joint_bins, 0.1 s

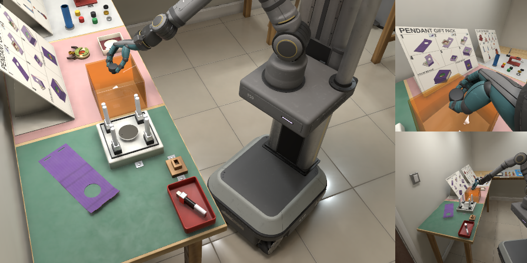R joints 70 27 31 106 -110 12 159, 491 -370 144, 67 3 -74, 4 -100 0, 25, tips 13 18 105, 18 56 105, 3 56 105. Torso joints 500. Base. Camera 1042 553 1008, -47 -46 -75, -71 71 1

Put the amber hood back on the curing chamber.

125 124 124 127 144 125 115 32 128 128 128 128 128 128 128 128 128 128 128 128 128
